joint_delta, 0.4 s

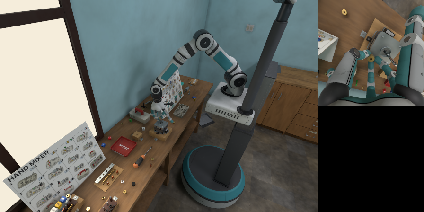R joints -34 41 104 8 41 -38, 460 304 122, -14 2 -99, 40 91 -4, 17, tips 0 -16 147, 109 -35 133, 10 13 148, -10 14 147, -109 -36 133. Torso joints 742. Base. Camera -25 1137 958, 41 -69 -60, -86 -52 2

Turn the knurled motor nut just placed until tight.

R510488524537468695483t500508496i502499498m495494497r504494497l498499498 B500500500
